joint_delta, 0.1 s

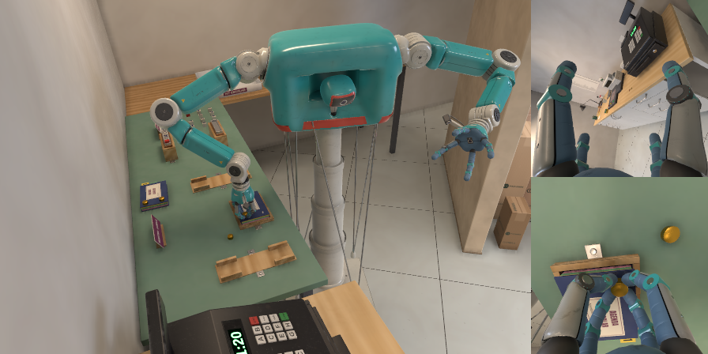R joints 31 72 -83 124 43 -60 -163, 230 -343 48, 0 -1 -100, -58 -82 1, 14, tips 0 -13 122, 13 0 122, 0 14 122, -14 0 122. L joints -6 77 -17 127 39 3 95, 428 291 355, 76 -64 -11, -63 -69 -36, 126, tips 0 73 123, 73 0 123, 0 -73 123, -73 0 123. Torso joints 650. Base. Camera 1312 -233 964, -82 -2 -57, 4 100 -8

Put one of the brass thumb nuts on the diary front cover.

R497495498493497504499486t500515491i478500486m499479487r521500487 B500500500
